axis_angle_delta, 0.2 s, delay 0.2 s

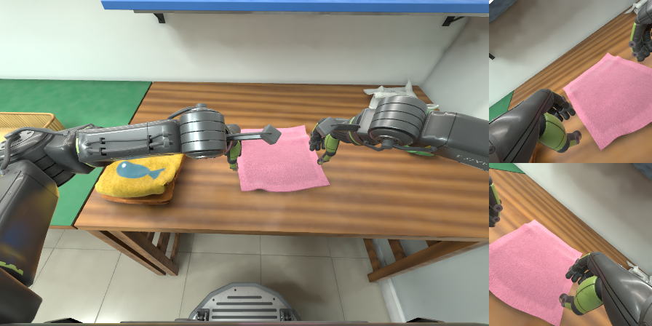R 454 -192 79, 0 10 -99, 99 14 1, 30, tips 15 24 125, 21 69 125, 4 70 125, -12 70 122, -28 72 109. L 434 21 80, 2 -10 -99, -100 4 -3, 30, tips 15 -24 124, 21 -69 126, 4 -69 126, -12 -70 122, -27 -72 109. Base. Head 0 52. Camera 98 -1 489, 62 0 -78, 0 -100 0

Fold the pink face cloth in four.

right position: -2.1 -1.5 -3.6; rotation: 0.12 0.07 0.99 4.9; gripper: 3.0; thumb: 0.0 0.0 0.0; index: 0.0 0.0 0.0; middle: 0.0 0.0 0.0; ring: 0.0 0.1 0.0; little: 0.0 0.1 0.0
left position: -1.2 -3.3 -3.5; rotation: -0.06 1.00 -0.01 0.9; gripper: 2.9; thumb: 0.0 0.0 0.0; middle: 0.0 0.0 0.0; ring: 0.0 0.0 0.0; little: 0.0 0.0 0.0
base: 0.0 0.0 0.0
head: 0.1 0.0
